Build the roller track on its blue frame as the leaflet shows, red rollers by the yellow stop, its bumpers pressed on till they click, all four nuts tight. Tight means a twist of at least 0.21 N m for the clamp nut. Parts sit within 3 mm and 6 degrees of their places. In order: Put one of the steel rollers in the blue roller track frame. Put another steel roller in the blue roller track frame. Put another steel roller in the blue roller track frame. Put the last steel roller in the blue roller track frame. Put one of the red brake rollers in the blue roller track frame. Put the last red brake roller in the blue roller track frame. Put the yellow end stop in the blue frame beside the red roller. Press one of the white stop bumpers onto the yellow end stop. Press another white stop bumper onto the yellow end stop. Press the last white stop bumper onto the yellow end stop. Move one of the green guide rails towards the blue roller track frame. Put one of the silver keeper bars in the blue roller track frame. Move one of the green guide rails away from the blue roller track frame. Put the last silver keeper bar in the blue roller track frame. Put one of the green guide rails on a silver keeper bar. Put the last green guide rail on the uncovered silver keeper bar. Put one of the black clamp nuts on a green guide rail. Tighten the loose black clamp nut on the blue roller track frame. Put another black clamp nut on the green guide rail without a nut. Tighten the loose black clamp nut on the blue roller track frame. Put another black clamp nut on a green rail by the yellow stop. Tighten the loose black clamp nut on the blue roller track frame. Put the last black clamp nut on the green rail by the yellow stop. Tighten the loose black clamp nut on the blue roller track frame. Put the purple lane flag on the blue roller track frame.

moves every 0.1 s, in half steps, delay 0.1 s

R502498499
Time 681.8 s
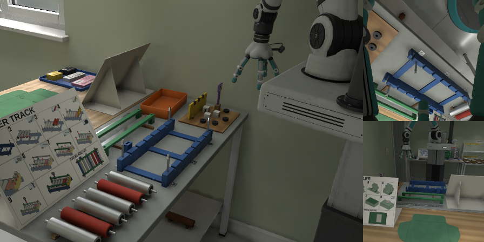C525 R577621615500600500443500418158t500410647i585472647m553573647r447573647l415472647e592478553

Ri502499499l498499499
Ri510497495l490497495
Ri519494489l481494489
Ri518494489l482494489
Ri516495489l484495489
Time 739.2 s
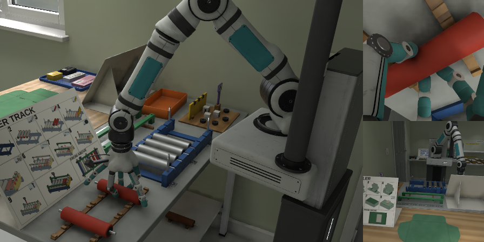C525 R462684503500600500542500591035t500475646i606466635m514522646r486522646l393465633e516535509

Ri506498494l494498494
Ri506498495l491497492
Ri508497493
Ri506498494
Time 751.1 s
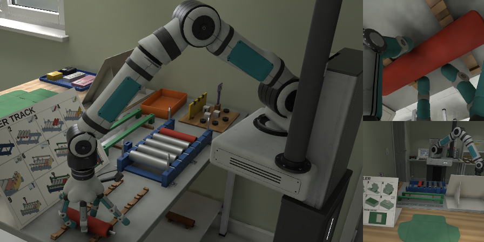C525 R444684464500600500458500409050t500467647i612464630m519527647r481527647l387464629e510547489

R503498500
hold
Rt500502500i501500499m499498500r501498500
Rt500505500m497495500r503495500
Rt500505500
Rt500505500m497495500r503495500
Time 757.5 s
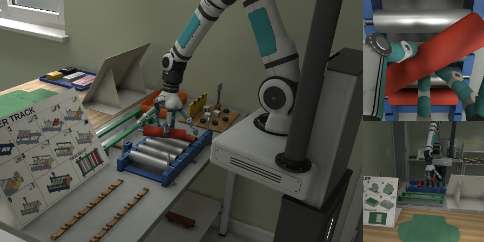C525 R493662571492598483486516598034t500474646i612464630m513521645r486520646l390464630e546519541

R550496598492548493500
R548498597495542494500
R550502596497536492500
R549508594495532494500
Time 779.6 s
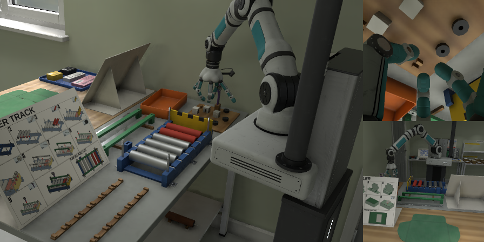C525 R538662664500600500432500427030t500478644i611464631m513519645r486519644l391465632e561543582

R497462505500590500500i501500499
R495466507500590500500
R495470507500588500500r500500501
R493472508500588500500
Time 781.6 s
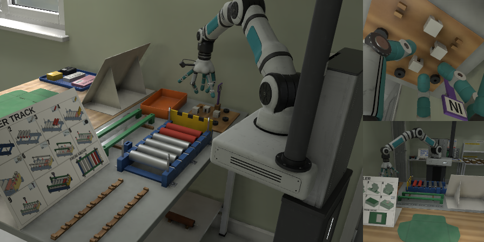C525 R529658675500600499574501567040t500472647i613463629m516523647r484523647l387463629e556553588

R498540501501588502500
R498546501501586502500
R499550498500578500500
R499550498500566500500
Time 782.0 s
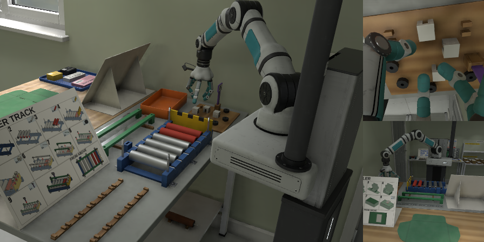C525 R528668676500600500600500499040t500472647i613463629m516523647r484523647l387463629e556558590

R500538500502546499500
R502524499502528499500
R500510497
R502502496501504502500
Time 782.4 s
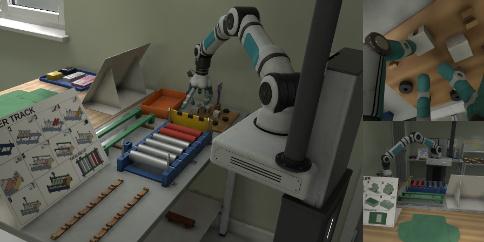C525 R528677676500600500593500463040t500472647i613463629m516523647r484523647l387463629e555563592

R500498497
hold
hold
R500486497t500499500m501501500r499501500
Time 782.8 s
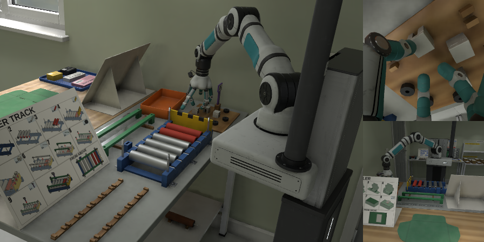C525 R528678676500600500592500461040t500472647i613463629m516523647r484523647l387463629e555563592

R500472497500496500500
R500456497500480500500
R502448499498460501500
R502448499498440501500
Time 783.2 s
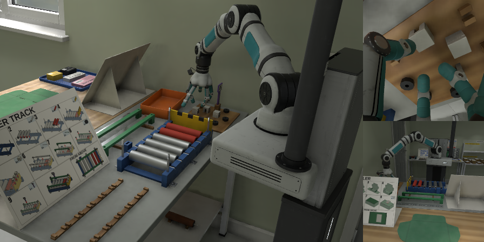C525 R528673676500600500594500467042t500471647i613463629m517523647r483523647l387463629e555560591

R502454499497424502500
R499462498497416502500
R500470500497414502500
R499474498498414504500
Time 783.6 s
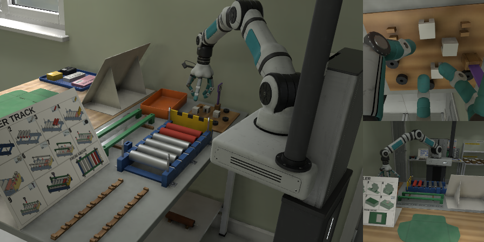C525 R528663676499600498598502519042t500471647i613463629m517523647r483524647l387463629e556556590

R502474499498416504500
R500474500499416506500
R499478498498414507500
R499478498498414507500
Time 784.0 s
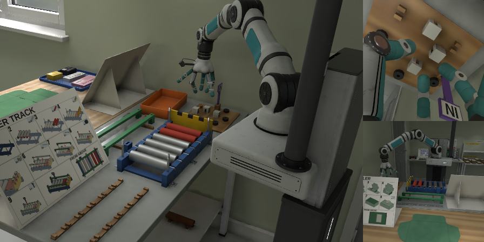C525 R528658676498600495568505573042t500471647i613463629m517523647r483524647l387463629e556555589

R502478499498416507500
R502478499501416507500
R500478500501414507500
R498476501499414508500
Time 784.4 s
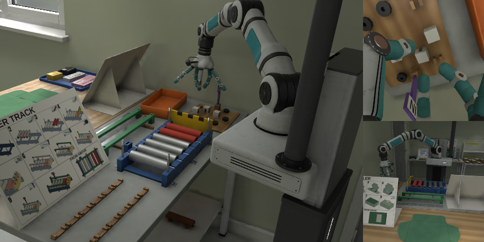C525 R528654676497600492511508599042t500471647i613463629m517523647r483524647l387463629e557556589

R498476501499416508500
R495476504500416510500
R492480506501416512500
R492506506501416512500
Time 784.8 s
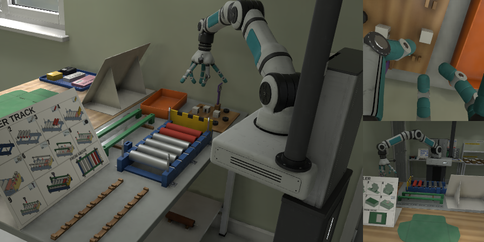C525 R527649677496599490449507586042t500471647i613463629m517523647r483524647l387463629e557557590

R492536506500418510500
R492572506501440507500
R495594504501466504500
R497598500502486503500
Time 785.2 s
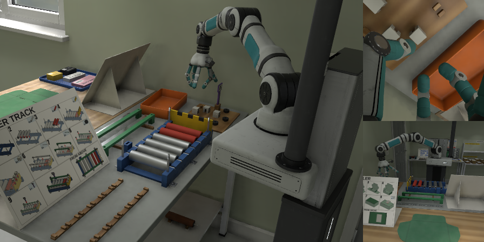C525 R525656679495599487411501546042t500471647i613463629m517523647r483524647l387463629e556565594

R499584498501496502500
R500560497
R500536497
R502514499
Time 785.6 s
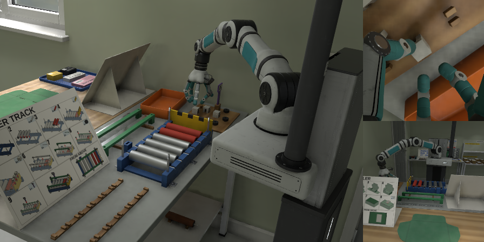C525 R525675679495599486408501540042t500471647i613463629m517523647r483524647l387463629e555575597

hold
hold
R500496497
hold
hold
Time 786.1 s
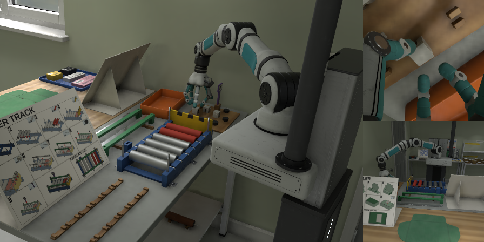C525 R525677680495599487408500540042t500471647i613463629m517523647r483524647l387463629e555576597

hold
R500504497
R500510497
R500518497
R500522497
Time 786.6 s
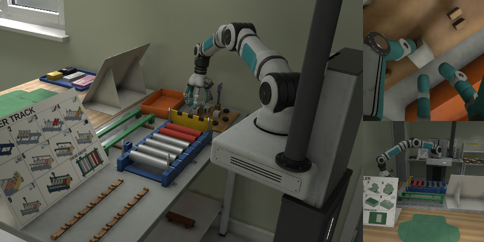C525 R525679680495599487408500540042t500471647i613463629m517523647r483524647l387463629e555577597

R500522497
R500516497
hold
hold
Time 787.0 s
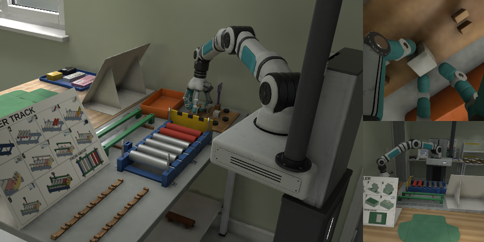C525 R525683679495599487408500540042t500471647i613463629m517523647r483524647l387463629e555580598

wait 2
Rt500502500m499498500r501498500
Rt500505500m497496500r503495500
Rt500505500
Rt500505500m497496500r504495500
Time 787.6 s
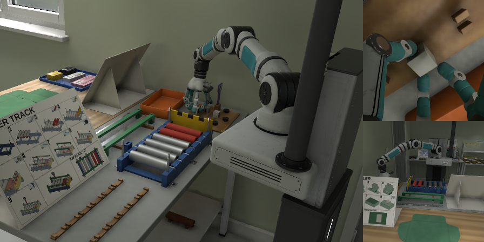C525 R525683680495599487408500540036t500474647i613463629m516521647r485521647l387463629e555580598

Rt500505500m497496500r504495500
Rt500505500m497496500r504495500
Rt500501499m499499499r501498499
Rt500513493i497501502m493491494r507490493l503501503
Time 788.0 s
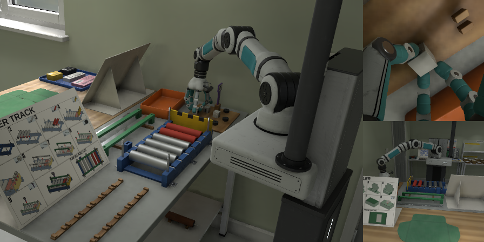C525 R525683680495599487408500540029t500477648i613463629m514519647r487518648l387463629e555580598

Rt500524485i494502505m487482487r513481486l506502505
Rt500532478i494502505m484477483r517476481l506502505
Ri494502505m486478484r515476482l506502505
Ri503499497l497499496
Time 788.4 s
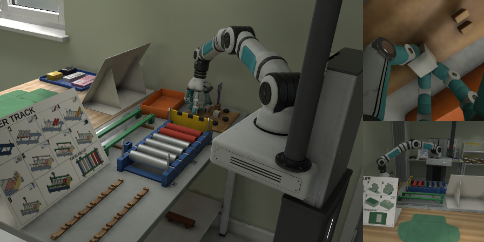C525 R525683680495599487408500540024t500479646i608465633m510517645r490517646l392465633e555580598

Ri505498495m488478485r513476483
Rl495499495
hold
hold
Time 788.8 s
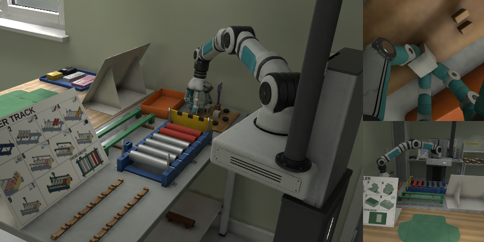C525 R525683680495599487408500540024t500479646i611464630m510517645r490517646l389464630e555580598

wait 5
R502486499
R502470499
R500450497
R499434496
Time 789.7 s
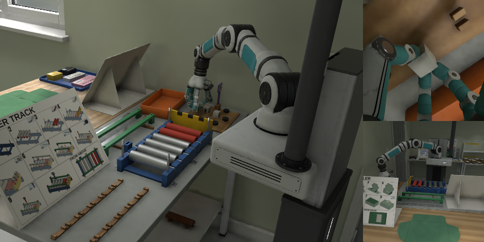C525 R525679680495599487408500540024t500479646i612464629m510517645r490517646l389464629e555578598

R500414497
R502398496500502500500
R503390495502516499500
R507394489503536498500
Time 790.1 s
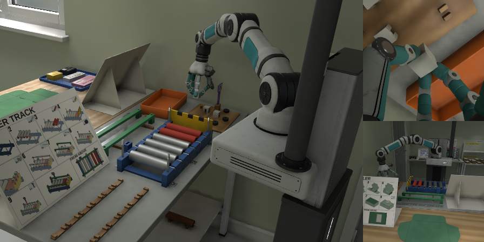C525 R525661680494599488409500542024t500479646i612464629m510517645r490517646l389464629e556568595

R517424476502556496500
R527462466502570496500
R522504470502576499500
R514532479502576499500
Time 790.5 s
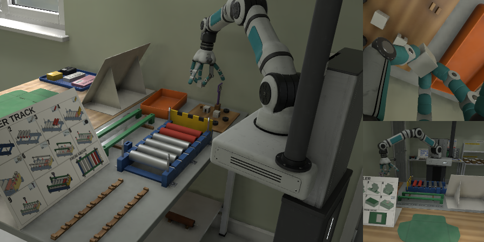C525 R529648675492599493436501577024t500479646i612463629m510517645r490517646l389464629e559552588

R507548487502576499500
R507550492501578502500
R505552493502578503500
R503558495501576504500
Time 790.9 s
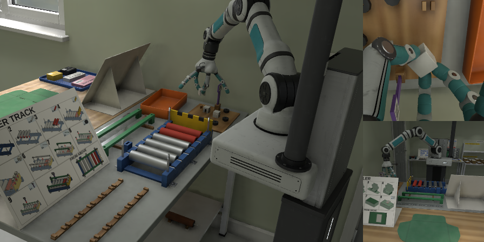C525 R530657673490599498481500598024t500479646i612463629m510517645r490517646l389464629e560549586

R502566493501568504500
R503572495501558504500
R502558496500538503500
R500536497501520502500
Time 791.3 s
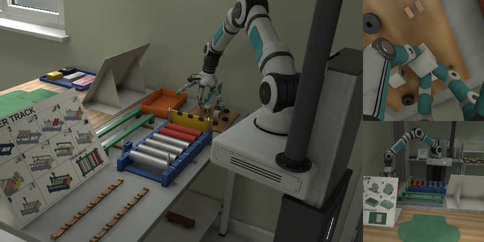C525 R531673672488599504535500594024t500479646i612463629m510517645r491517646l389464629e560552588

R500514497501508502500
hold
hold
hold
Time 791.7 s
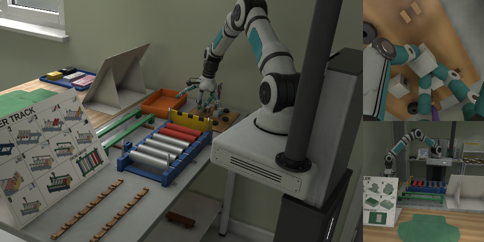C525 R531677672487599505540500592024t500479646i612463629m510517645r491517646l389464629e559554589

hold
R502506499
R502514499
R500520497
R499520498502500499500
R499520498
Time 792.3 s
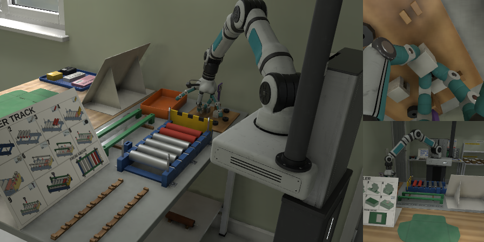C525 R531680672487599505540500592024t500479646i612463629m510517645r491517646l389464629e559556590

R500516497
R502510499
hold
hold
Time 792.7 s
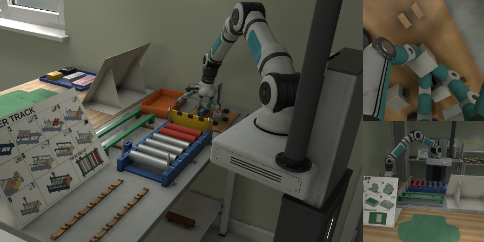C525 R530683672488599506540500592024t500479646i612463629m510517645r491517646l389464629e559558591

R500496497
hold
hold
hold
R500496497
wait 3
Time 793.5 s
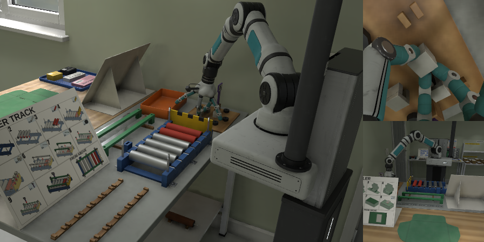C525 R530683673488599506540500592024t500479646i612463629m510517645r491517646l389464629e559558591

Rt500516491m494488494r507487493
Rt500500499m500499500r500499500
Rt500499500m500501500r500501500
hold
Rt500501499m500501499r500500499
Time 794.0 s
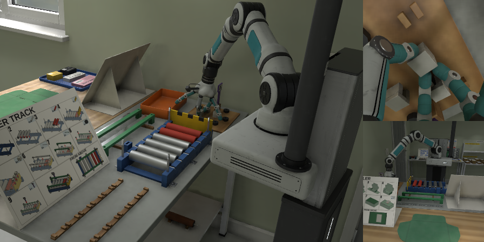C525 R530683673488599506540500592028t500477646i612463629m511518646r490518647l389464629e559558591

R500496497t500500499m501500499r499500499
R500486497t500497499m503503499r497503499
R500476497500502500500t500496500m503503500
R502470499497512500500t500497500r498503500
